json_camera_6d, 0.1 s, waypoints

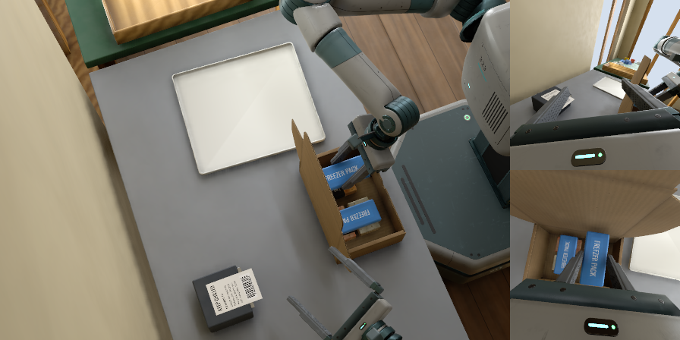R 209 6 1831, -36 46 81, -34 -87 34, 57. L 126 227 1640, -67 -62 41, 63 -77 -12, 128. Base. Camera 1850, -4 -35 -94
{"right": {"position": [0.209, 0.006, 1.831], "rotation": [-0.867, 0.156, -0.473, -0.344, -0.875, 0.341], "gripper": 0.057}, "left": {"position": [0.126, 0.227, 1.640], "rotation": [-0.390, -0.176, -0.904, 0.629, -0.768, -0.122], "gripper": 0.128}, "base": [0.000, 0.000, 0.000]}

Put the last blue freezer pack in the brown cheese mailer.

{"right": {"position": [0.209, 0.007, 1.834], "rotation": [-0.866, 0.160, -0.474, -0.348, -0.874, 0.340], "gripper": 0.044}, "left": {"position": [0.126, 0.228, 1.640], "rotation": [-0.389, -0.177, -0.904, 0.629, -0.768, -0.121], "gripper": 0.128}, "base": [0.000, 0.000, 0.000]}
